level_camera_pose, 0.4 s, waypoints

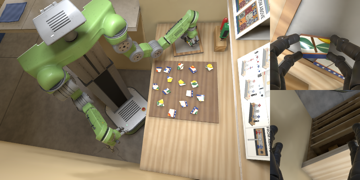R -310 1078 123, 0 100 0, 60 0 80, 126, tips 18 -74 147, 18 74 147, -18 74 147, -18 -74 147. L 234 1115 850, 9 100 0, -57 5 82, 52, tips 19 33 146, 18 -34 146, -18 -31 146, -18 31 146. Base. Camera 2050, -17 91 39, 98 18 0
R422770281500600500560500580126t500500500i500500500m500500500r500500500 L559779462509600500443505582052t500500500i500500500m500500500r500500500 B500500500

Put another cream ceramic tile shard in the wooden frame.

R422770281500600500561500580126 L554779488511599500403511521037t500490498i500514497m500514497r500487497 B500500499
